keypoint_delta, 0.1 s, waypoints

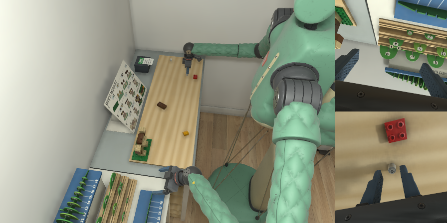R 146 1292 1499, 0 100 0, -11 0 -99, 32. L -55 1161 527, -74 64 18, -24 0 -97, 110. Base. Camera 2112, -1 77 64, 100 1 0

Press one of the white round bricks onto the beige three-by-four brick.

R499504499 L501501500498498500497498500 B500501500
